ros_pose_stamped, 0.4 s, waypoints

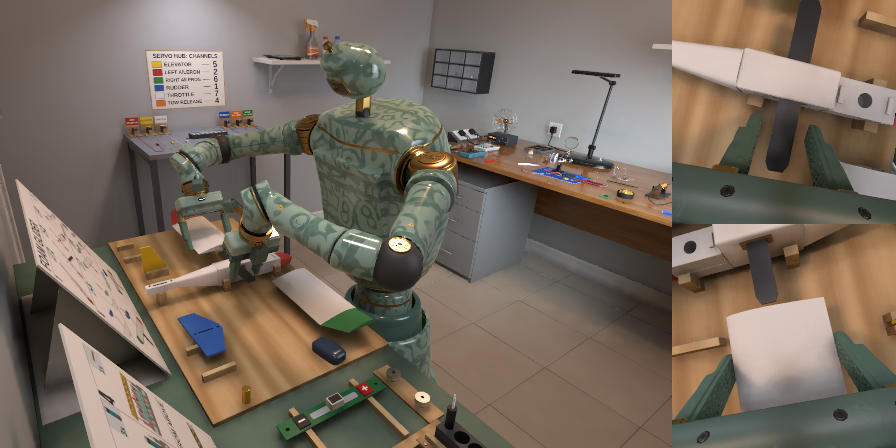R 499 -127 59, -2 50 -86, 100 1 -1, 93. L 492 62 62, 2 -42 -91, -100 -2 -1, 44. Base. Camera 860 898 569, -55 -74 -39, -82 58 4
right_pose: {position: {x: 0.4995, y: -0.1272, z: 0.0590}, orientation: {x: -0.679, y: -0.687, z: -0.180, w: 0.189}}
right_gripper: {position: 0.0931}
left_pose: {position: {x: 0.4915, y: 0.0624, z: 0.0621}, orientation: {x: 0.697, y: -0.684, z: 0.155, w: 0.147}}
left_gripper: {position: 0.0436}
base: {forward: 0.0000, left: 0.0000, turn_left: 0.000}

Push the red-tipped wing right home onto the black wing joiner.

right_pose: {position: {x: 0.5113, y: -0.1299, z: 0.0504}, orientation: {x: -0.682, y: -0.685, z: -0.181, w: 0.183}}
right_gripper: {position: 0.0900}
left_pose: {position: {x: 0.4913, y: 0.0624, z: 0.0623}, orientation: {x: 0.697, y: -0.684, z: 0.155, w: 0.147}}
